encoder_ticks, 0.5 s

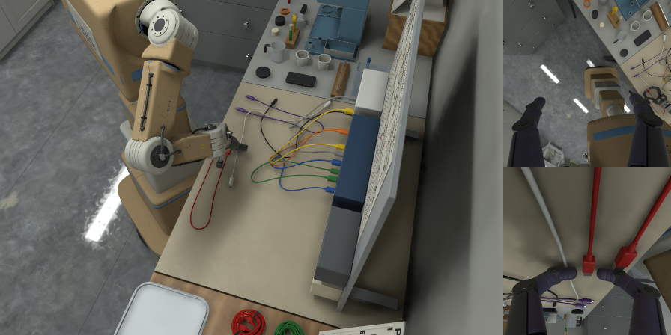R joints -54 31 10 122 -37 -27 -75, 133 -301 3, 36 33 -87, -66 75 1, 26, tips 0 -22 130, 0 21 131. L joints 161 -4 -148 73 -82 82 -140, 358 197 556, 0 0 -100, 0 -100 0, 126, tips 0 75 146, 0 -74 147. Torso joints 579. Base. Camera -298 -1099 1177, 31 48 -82, 82 -57 -3
1429,2404,2163,3434,1621,1743,1190,26,0,-22,130,0,21,131,3878,2008,369,2874,1113,2986,453,126,0,75,146,0,-74,147,579,0,0,2048

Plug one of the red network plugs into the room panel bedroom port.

1396,2408,2183,3424,1631,1778,1172,27,0,-23,129,0,22,131,3877,2007,368,2873,1114,2987,452,126,0,75,146,0,-74,147,579,0,0,2048
